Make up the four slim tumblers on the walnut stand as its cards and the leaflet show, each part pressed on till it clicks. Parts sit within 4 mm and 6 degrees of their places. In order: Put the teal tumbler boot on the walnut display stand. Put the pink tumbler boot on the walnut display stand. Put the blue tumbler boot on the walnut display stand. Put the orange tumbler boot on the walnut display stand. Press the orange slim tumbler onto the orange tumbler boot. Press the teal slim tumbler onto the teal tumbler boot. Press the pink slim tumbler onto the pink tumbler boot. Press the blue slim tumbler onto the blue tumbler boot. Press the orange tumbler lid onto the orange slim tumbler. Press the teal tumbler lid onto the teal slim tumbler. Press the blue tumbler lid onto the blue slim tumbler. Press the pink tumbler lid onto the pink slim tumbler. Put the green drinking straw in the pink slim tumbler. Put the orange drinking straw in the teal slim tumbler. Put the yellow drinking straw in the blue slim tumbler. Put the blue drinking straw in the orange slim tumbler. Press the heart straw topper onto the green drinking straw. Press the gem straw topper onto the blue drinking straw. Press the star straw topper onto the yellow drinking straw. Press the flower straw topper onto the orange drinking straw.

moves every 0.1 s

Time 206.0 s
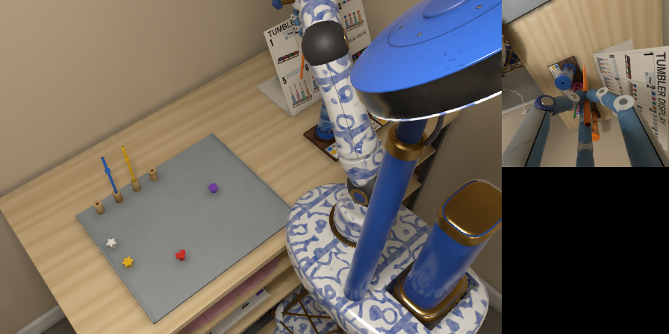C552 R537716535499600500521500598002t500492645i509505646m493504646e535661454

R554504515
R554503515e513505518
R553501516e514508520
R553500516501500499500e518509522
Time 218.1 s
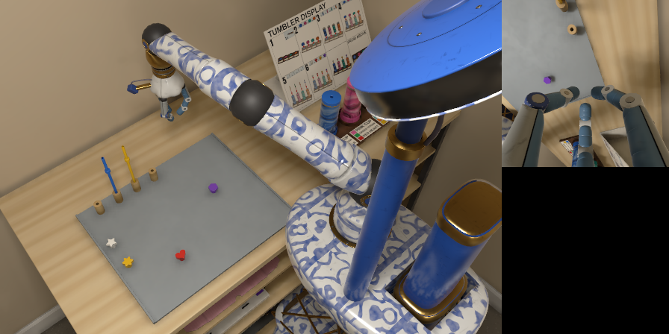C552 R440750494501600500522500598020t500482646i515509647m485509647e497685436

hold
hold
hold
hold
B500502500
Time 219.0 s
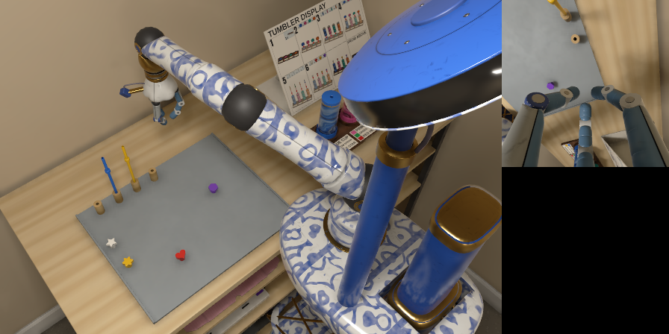C552 R435750489500600500522500598020t500482646i515509647m485509647e492684432

B500541500
B500546500
B500547500
B500544500
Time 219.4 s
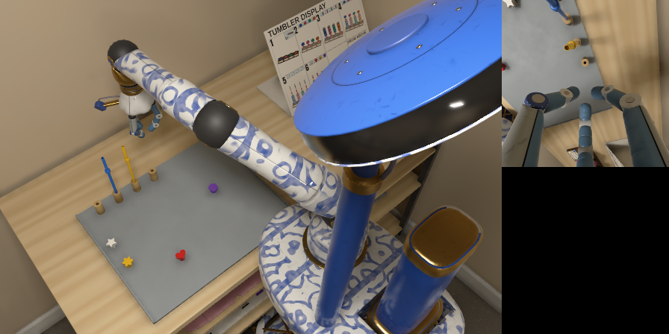C552 R420750477500600500522500598020t500482646i515509647m485509647e478684420

B500540500
B500533500
B500524500
B500515500
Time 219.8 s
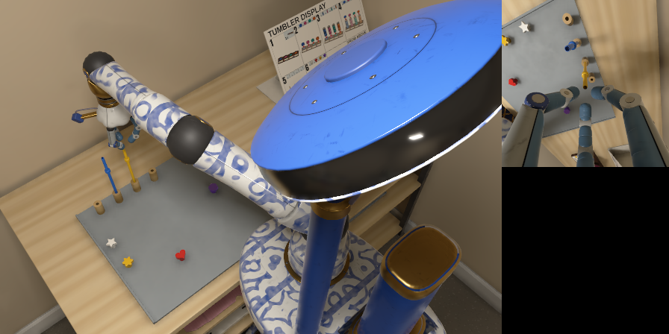C552 R409750468500600500522500598020t500482646i515509647m485509647e467684411

hold
R501499501
hold
hold
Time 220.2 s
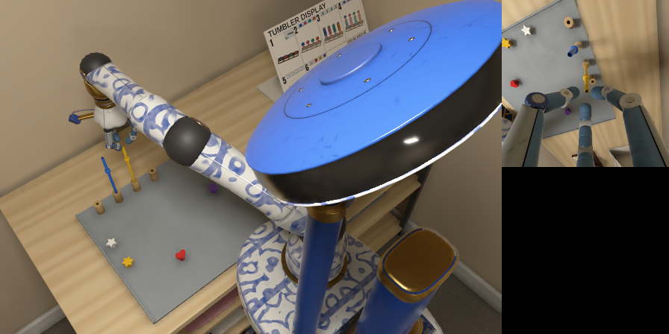C552 R408750468500600500522500598020t500482646i515509647m485509647e465684410

hold
hold
R500509501
R499519502
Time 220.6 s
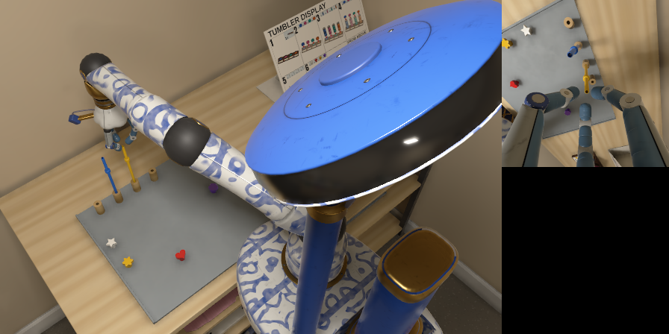C552 R408751468500600500522500598020t500482646i515509647m485509647e465685410

R498526502
R499527501
R501525500
R501520500
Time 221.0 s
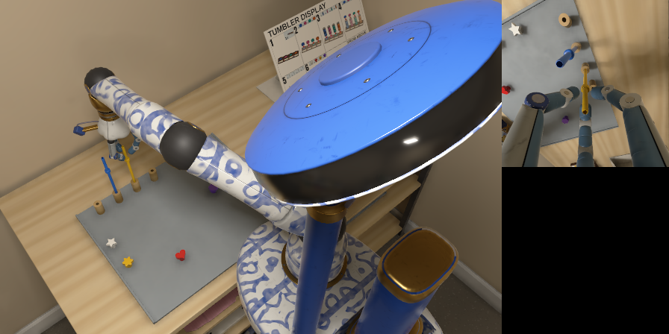C552 R408763468500600500522500598020t500482646i515509647m485509647e463688410

R500510500
R500503500
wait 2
R500500500
hold
Rt500505500i496497500m505497500
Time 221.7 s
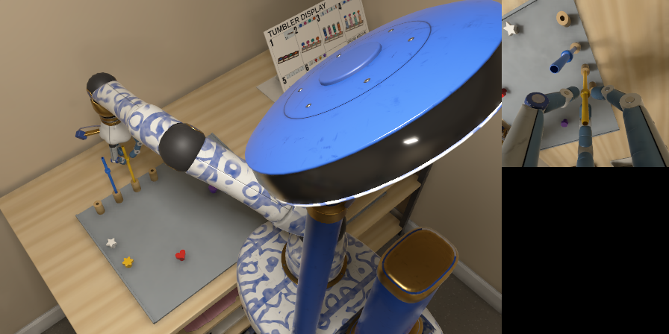C552 R408765468500600500522500598020t500482646i515509647m485509647e463688410

hold
Ri495497500m505497500
Rt500505500i495497499m505497499
Ri495497499m505497499
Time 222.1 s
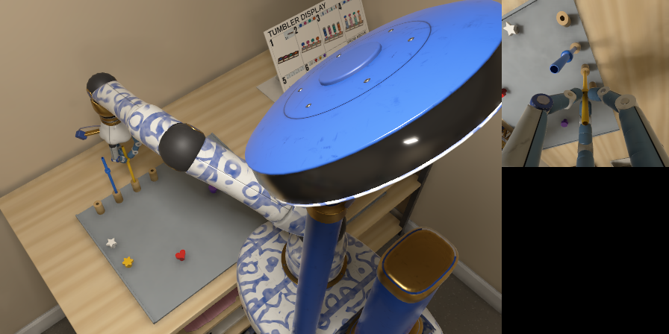C552 R408765468500600500522500598008t500488646i510506647m490506647e463688410

Rt500505500i495498500m505497500
Rt500504498i495497497m505497497
Rt500512493i484491489m516491489
Rt500520487i475486480m525485479
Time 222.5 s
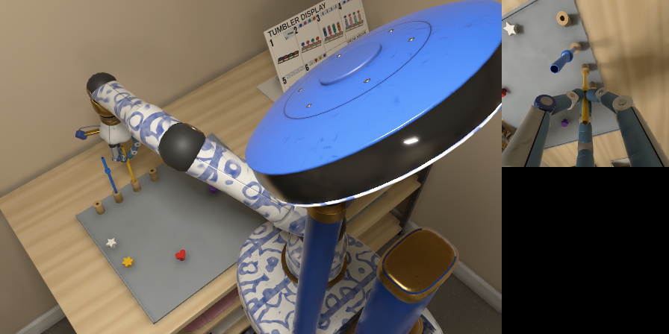C552 R408765468500600500522500598003t500490646i508505646m492505647e463688410

Rt500522486i474485478m527484477
R500494500
R500484500t500520487
R501476500
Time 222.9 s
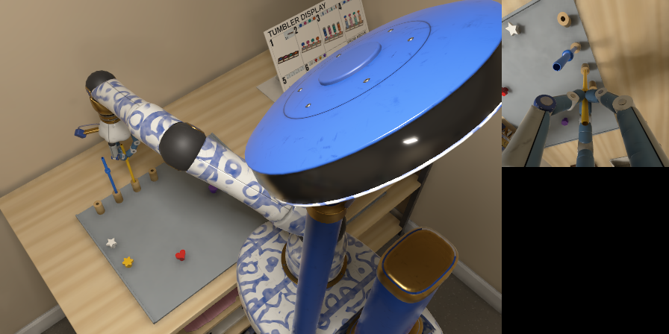C552 R408763468500600500522500598002t500491646i508504646m493504646e463688410

R500473500m526485478
R502474501
R507476502
R517479506
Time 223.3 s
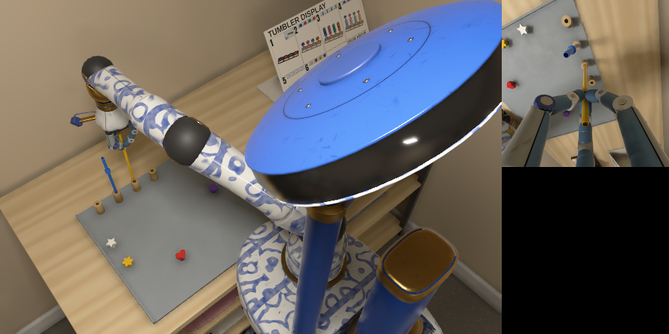C552 R409752469500600500522500598002t500491646i508504645m493504646e466684410

R530482511e512482496
R540485515e516479495
R547487516
R550488517
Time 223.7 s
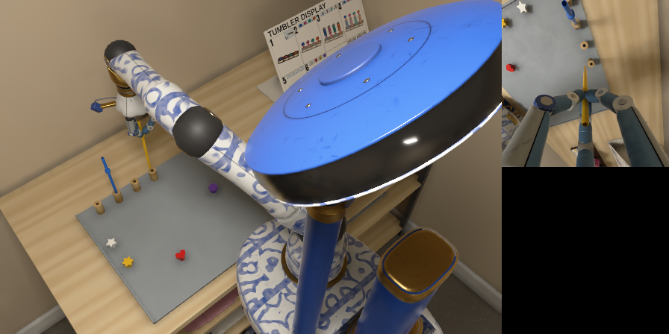C552 R425745474499600500522500598002t500491646i508504645m493504646e473675409

R551489518
R551488519
R551487519
R551487518e519486503
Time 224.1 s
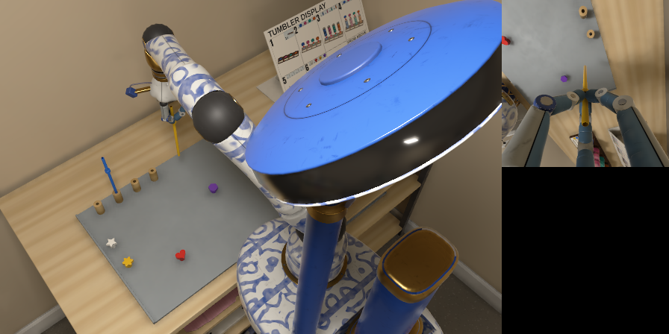C552 R446740482499600500521500598002t500491646i508504645m493504646e483666410

R551487518
R550486518
R551486518
R551486518
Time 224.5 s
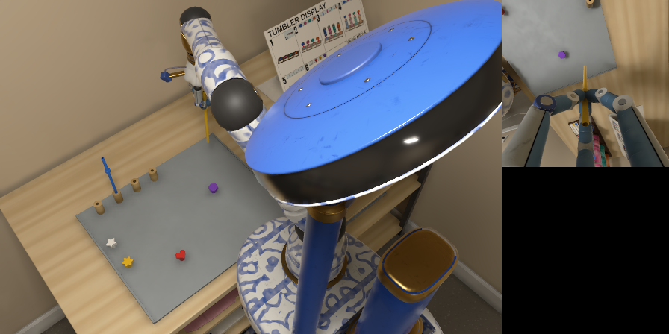C552 R467735489499600500521500598002t500491646i508504645m493504646e491661412

R551486518
R549486518
R550487518e514497510
R550487517e512499511
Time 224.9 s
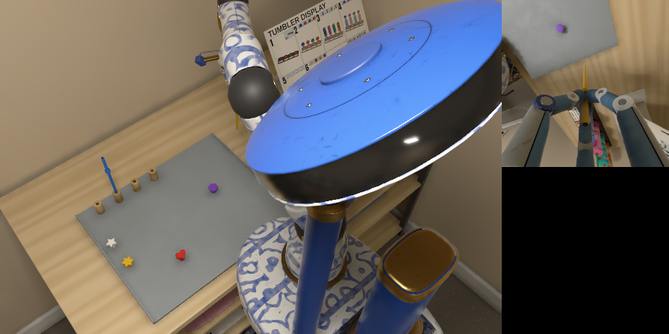C552 R486730496499600500521500598002t500491646i508504645m493504646e499659417

R551488517e512500513
R551489518e513501516
R550489518501500500500e512502518
R550489518
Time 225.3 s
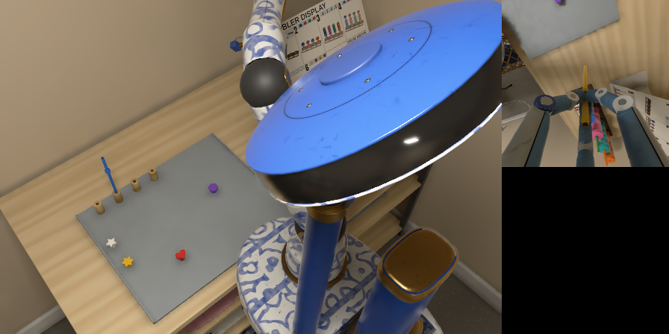C552 R510724504499600500521500598002t500491646i508504645m493504646e504659423

R551488518
R551487518
R549487518
R550486517
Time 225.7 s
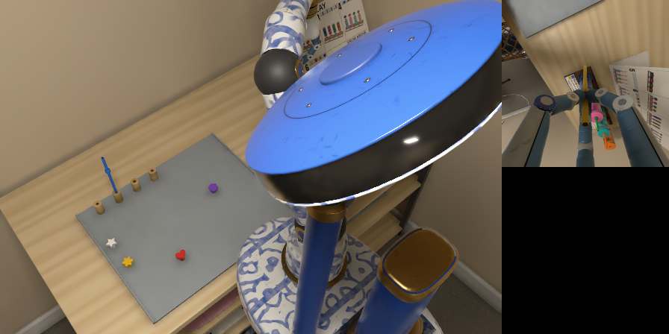C552 R531719512499600500521500598002t500491646i507504645m493504646e511662433

R551485517
R546486516
R541489515
R532495512
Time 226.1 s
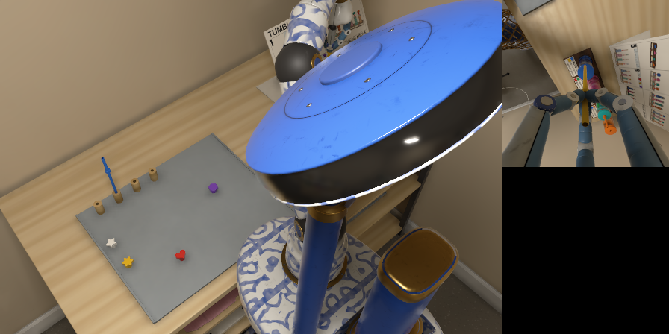C552 R551713519499600500521500598002t500491646i507504645m493504646e522667445

R522503508
R511506504
hold
R501501500
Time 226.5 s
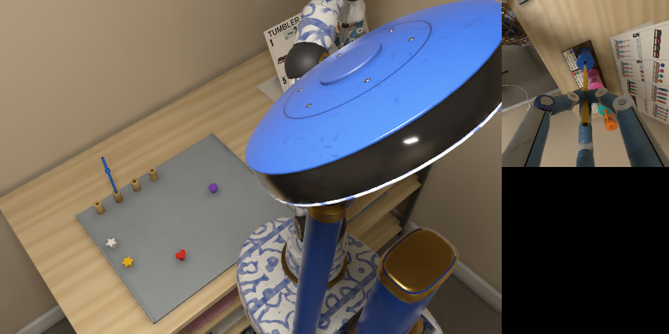C552 R557714521499600500521500598002t500491646i507504645m493504646e526670448

R500500500
hold
R499505500500500499500
R497514500500500498500
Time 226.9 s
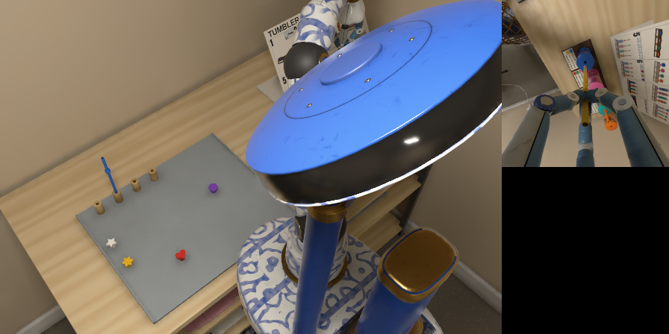C552 R557715521500600501521500598002t500491646i507504645m493504646e525669448

R495519500500500498500
R496518500501500498500e487500498
R499515500
R499512500
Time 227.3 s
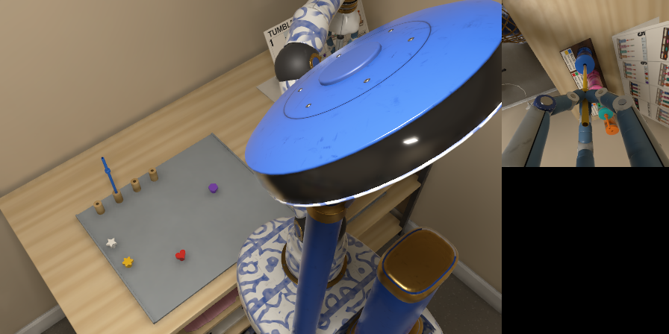C552 R556723521502600501521498598002t500491646i507504645m493504646e521669447

R500508500
R500504500t500520487i475485480m527485478
R500501500
hold
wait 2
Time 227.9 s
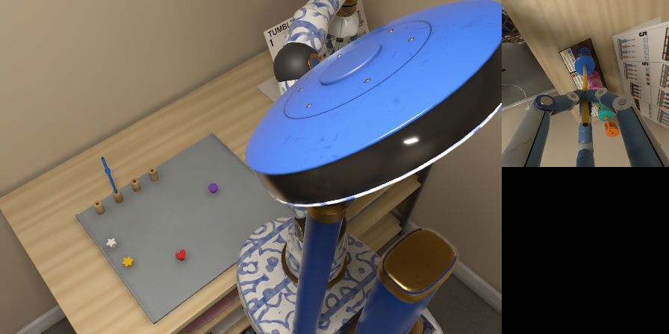C552 R556725521502600501521498598002t500491646i508504645m493504646e520669447

R500513500
R500528500
R500539500
R500544501
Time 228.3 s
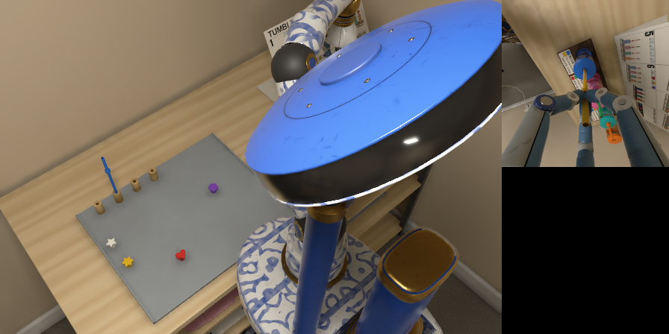C552 R556735521502600501522498598002t500491646i508504645m493504646e519670448

R500545500
R500543500
R500536500
R500528500e495509507
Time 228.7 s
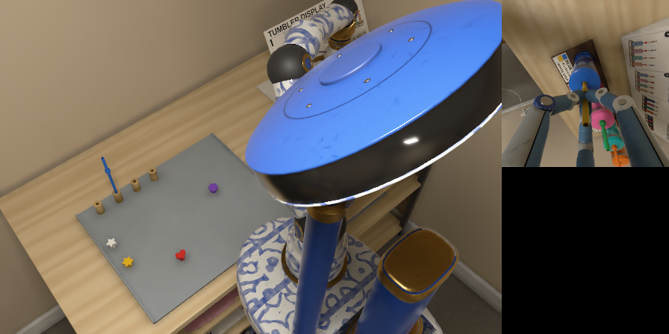C552 R556753521502600501521499598002t500491646i508504645m493504646e517674451

R500520500500500500500e495507506
R500513500
R500510500
R500513500
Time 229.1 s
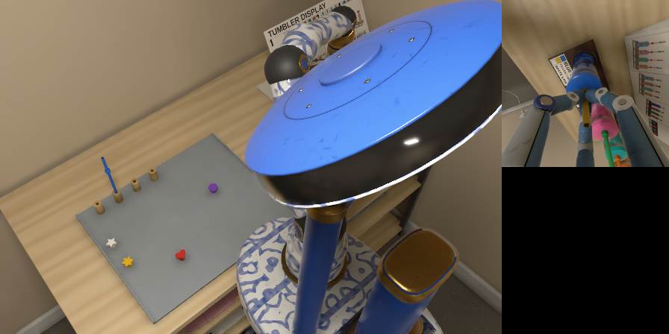C552 R556758521502600501521498598002t500491646i508504645m493504646e516675452

R500513501
hold
hold
R500506500t500511494i486492491m514492490
R500501500t500501500i499500500m501500500
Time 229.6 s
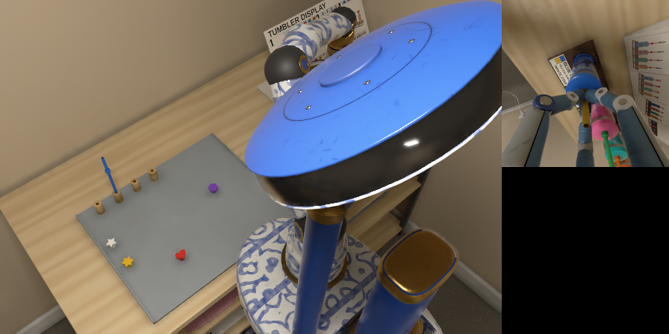C552 R556758521502600502521498598002t500491645i508504645m493504646e516675452

R501500500t500499500i501500500m499500500
R501500500t500498500i501500500m499501500
Rt500498499i501500499m498501499
R500498500t500498500i502501500m498501500
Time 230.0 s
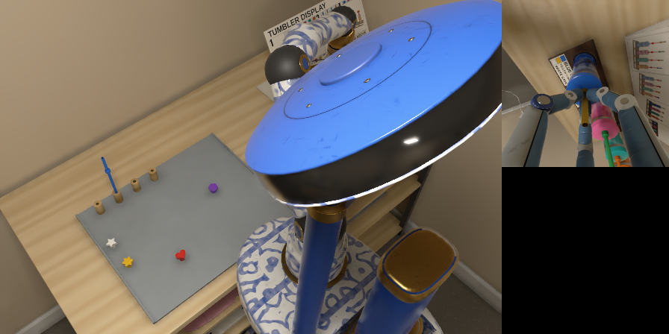C552 R556758521502600501521499598007t500488646i510505645m491505646e516675452

R500488500t500494500i505503500m494504500
R500476500t500494501i505504501
R500469500t500496501
R499468499i502502501m498501501
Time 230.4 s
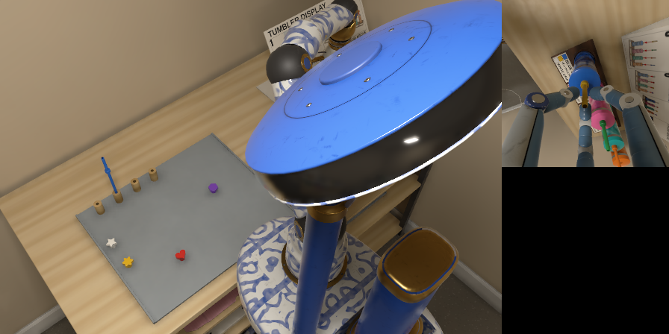C552 R556750521502600501522498598018t500482646i514508646m486509646e517673450

R496472498
R490478496
R478487491
R466494487e481491481
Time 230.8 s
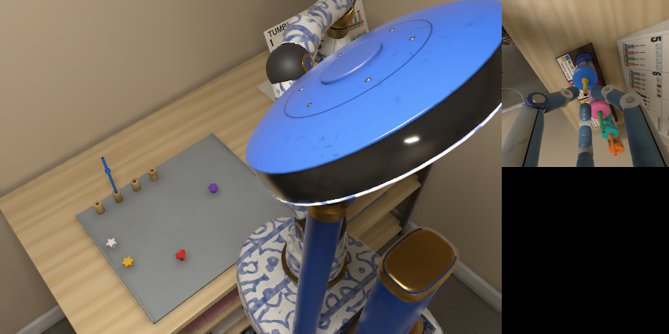C552 R551740519502600501521498598020t500482647i515509646m485509647e515669445

R456500483e476490477
R449504480
R447505479
R447505479
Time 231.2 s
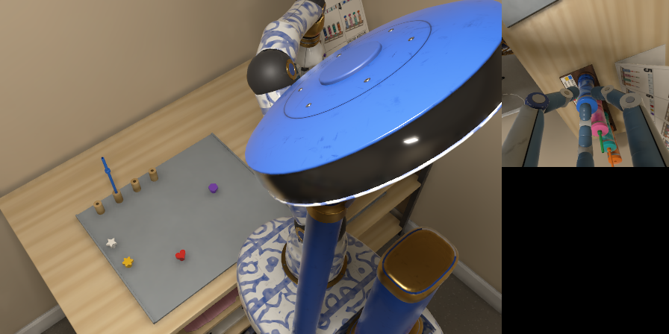C552 R531741511502600502521498598020t500482647i515509646m485509647e506664434

R447503479499500501500
R447502479
R447501479e484497477
R447501479
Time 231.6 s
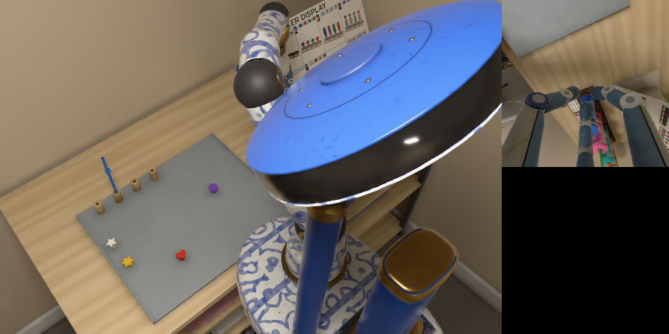C552 R508743502502600501521498598020t500482647i515509646m485509647e499661423

R447501479
R447501479499500501500
R446501479
R447501479
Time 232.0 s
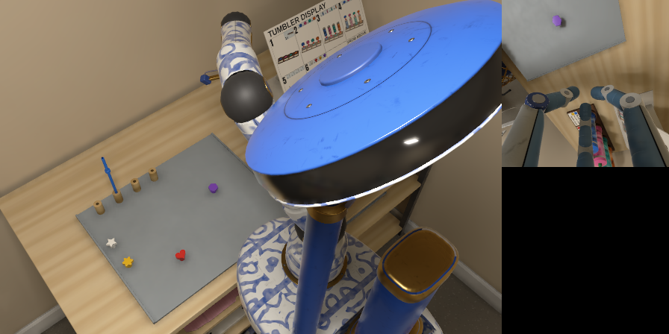C552 R486743494502600501521499598020t500482647i515509646m485509647e494660415

R447501479e484505486
R447502479e482507487
R446503479e482508488
R447504479499500501500e483509490
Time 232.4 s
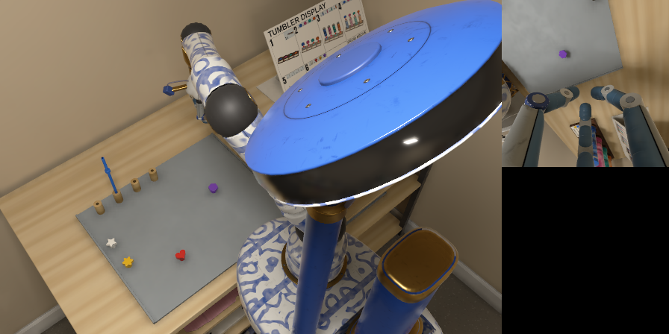C552 R463744485502600501522499598020t500482647i515509646m485509647e487663409

R448504479e482511491
R447503479e481512492
R447503479e481514493
R447503479e481516494
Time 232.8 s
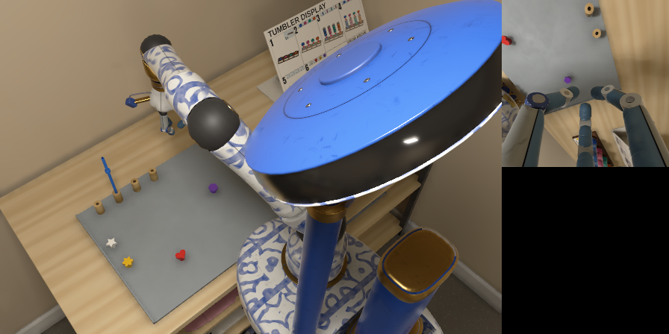C552 R441745476502600500522499598020t500482647i515509646m485509647e479669405

R447503479e481518496
R448502479e481519498
R447501479500500502500e480521500
R448500479
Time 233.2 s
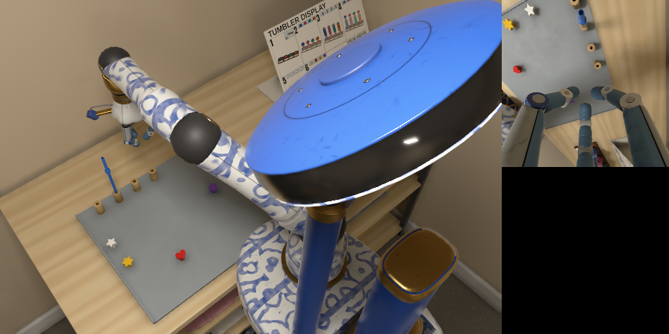C552 R418746467501600501522499598020t500482647i515509646m485509647e470677405

R451501480
R457503483
R468508488499500501500
R479511493
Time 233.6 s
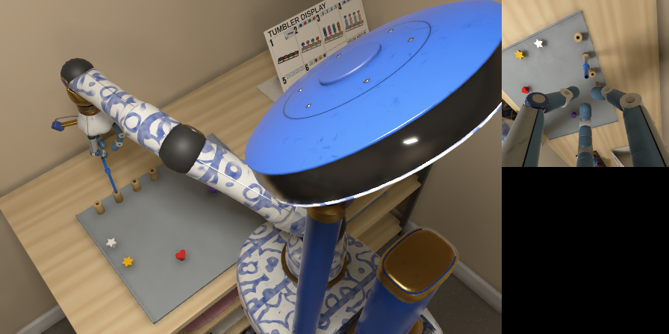C552 R400748459501600500522500598020t500482647i515509646m485509647e463688408

R490508497
hold
hold
hold
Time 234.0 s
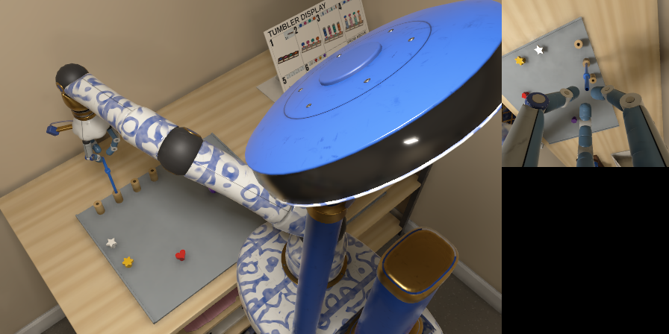C552 R397750458500600500522500598020t500482647i515509646m485509647e461690409

R498509502
R496519502
R497526502
R499528500
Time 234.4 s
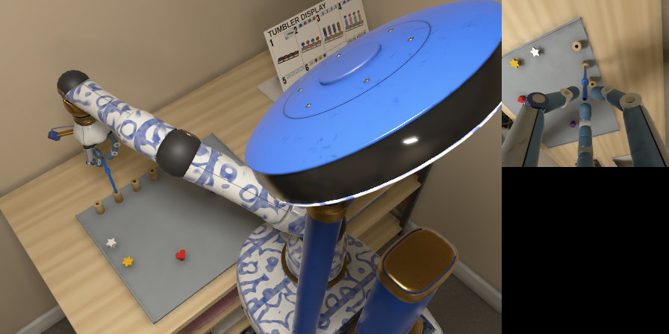C552 R396757459500600500522500598020t500482647i515509646m485509647e460693409

R500525500
R500520500
R500512500
hold
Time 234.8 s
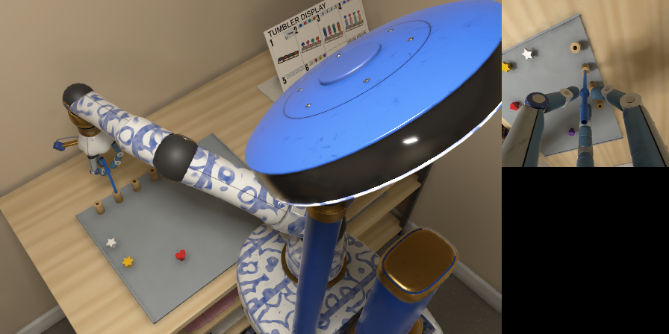C552 R396766459500600500522500598020t500482647i515509646m485509647e459695408

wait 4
R500499500
hold
hold
hold
Rt500505500i496498500m505497500
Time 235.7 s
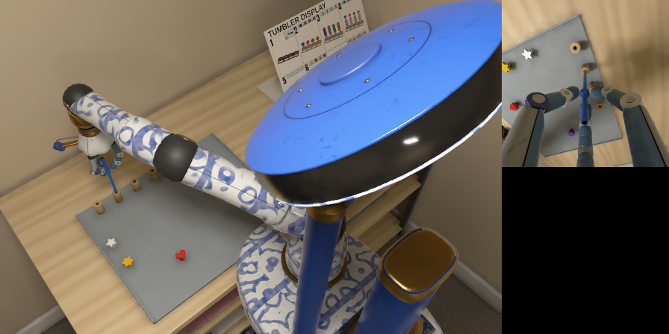C552 R396765459500600500522500598020t500482647i515509646m485509647e459694408

hold
Rt500505500i496498500m505497500
Rt500505500i496498500m505497500
Rt500505500i496498500m505497500
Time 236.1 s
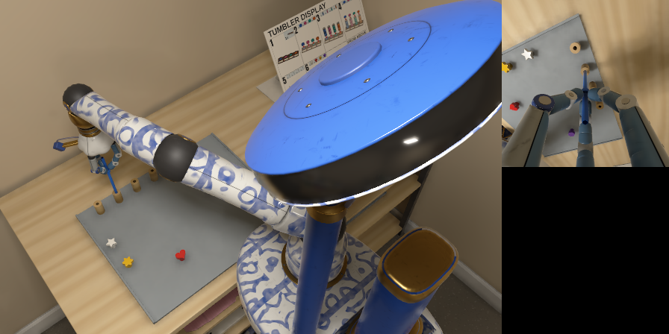C552 R396765459500600500522500598007t500489647i511506647m491506647e459694408

Rt500505500i496497500m505497500
Rt500502499i499499499m502498498
Rt500509494i488493492m513492491
Rt500518488i478487483m523487482
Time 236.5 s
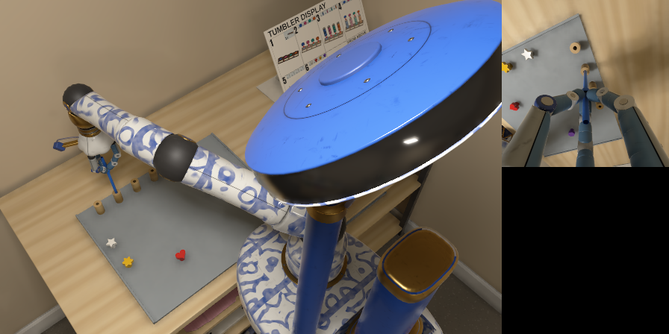C552 R396765459500600500522500598003t500491646i509505646m493504647e459694408

Rt500523485i473484478m528484477
R500494500
R500484500
R501476500
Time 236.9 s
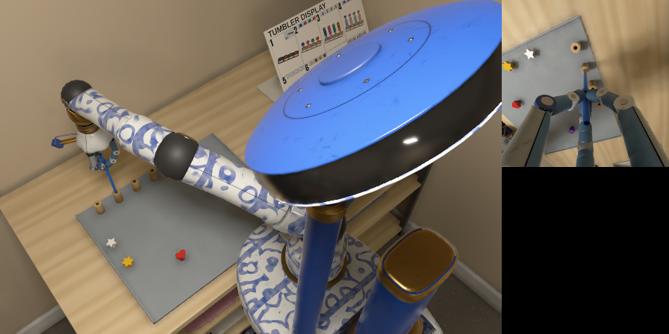C552 R396761459500600500522500598002t500492646i508505645m493504646e459694408

R501474500i474485479
R502473501e503496502
R506472503
R515473508
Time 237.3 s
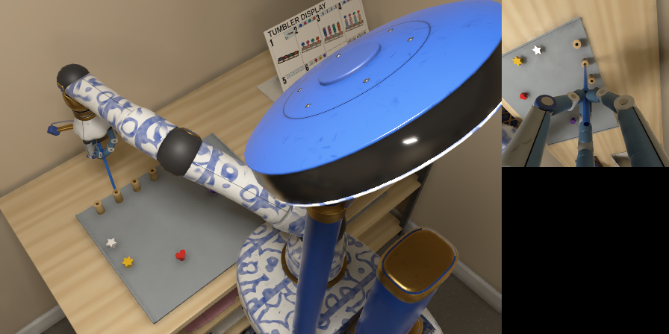C552 R398750459500600500522500598002t500492646i508505645m493504646e461691409

R527475515
R538478520
R544482522
R546485523
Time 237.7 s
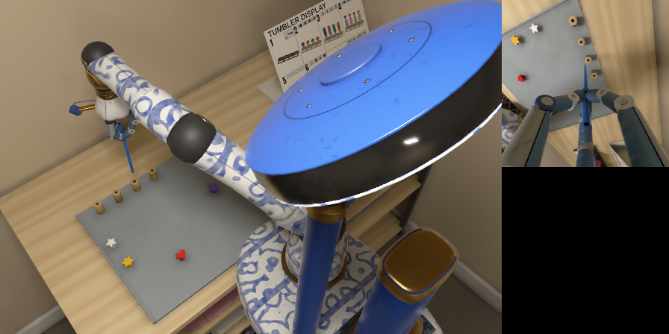C552 R414741468499600500522500598002t500492646i508505645m493504646e468680408

R547487524
R548488524e518481500
R549489523e517484500
R549490522
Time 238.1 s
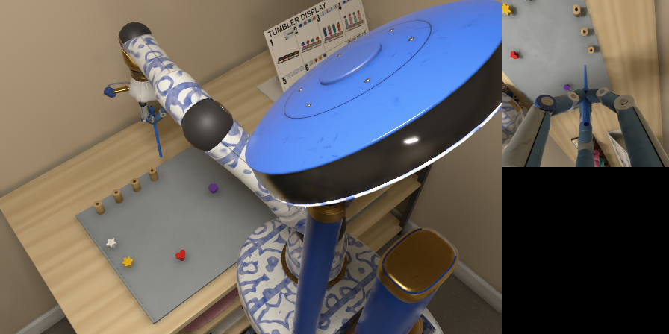C552 R434736478499600500522500598002t500492646i508505645m493504646e476671409

R549490522
R550489522501500499500
R550489520
R549489519
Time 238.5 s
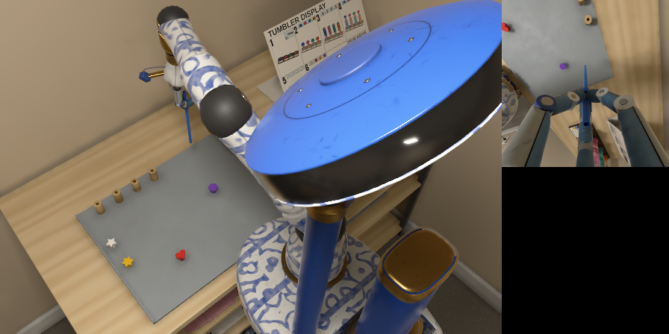C552 R455732486499600500522500598002t500492646i508505645m493504646e485665411

R547490519
R542491516
R534492512e509496505
R523494508
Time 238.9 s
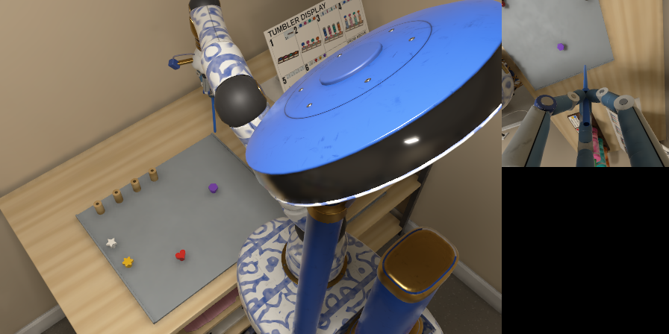C552 R472728493500600500522500598002t500492646i508505645m493504646e492661414

R510497504
hold
R500500500
hold
B500498500
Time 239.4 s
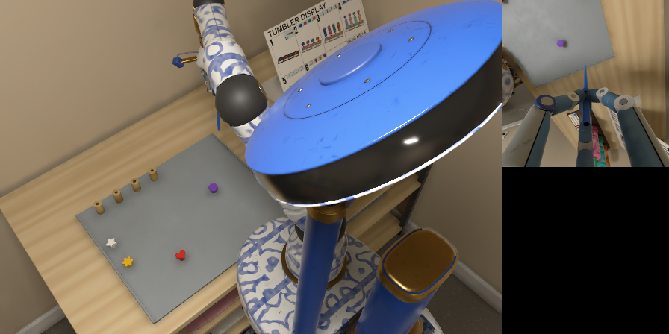C552 R473728493500600500522500598002t500492646i508505645m493504646e492661414

B500492500
B500483500
B500473500
B500465500
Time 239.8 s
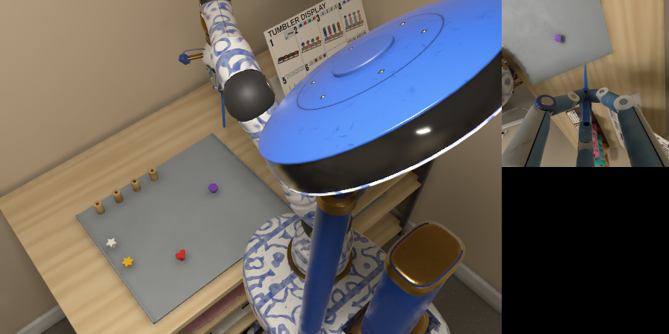C552 R477728496500600501522499598002t500492646i508505645m493504646e498661419

B500458500
B500451500
B500446500
B500442500
